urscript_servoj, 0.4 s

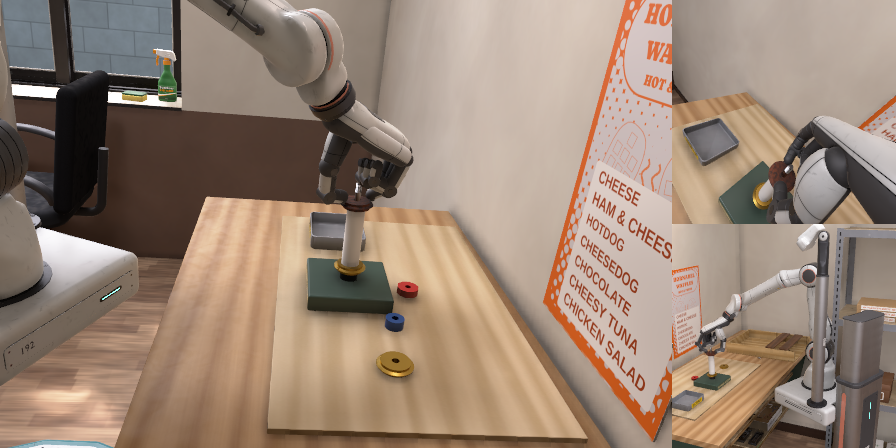R joints -23 2 117 31 38 -58, 509 314 996, -10 14 -99, 71 71 3, 18, tips 24 39 155, 24 94 157, 9 62 91, -14 58 81, -31 58 73. Torso joints 472. Camera 742 -517 1321, -28 88 -39, 94 34 9
servoj([-0.4049, 0.0377, 2.0461, 0.5419, 0.6672, -1.0125])
rq_move(222)
set_thumb([0.024, 0.039, 0.155])
set_index([0.024, 0.094, 0.157])
set_middle([0.009, 0.062, 0.091])
set_ring([-0.014, 0.058, 0.081])
set_little([-0.031, 0.058, 0.073])
set_torso([0.472])

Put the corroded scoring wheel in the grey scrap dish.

servoj([-0.4047, 0.0264, 2.0337, 0.5149, 0.6877, -0.9920])
rq_move(249)
set_thumb([0.026, 0.063, 0.145])
set_index([0.028, 0.071, 0.146])
set_middle([0.009, 0.064, 0.089])
set_ring([-0.014, 0.061, 0.079])
set_little([-0.030, 0.058, 0.073])
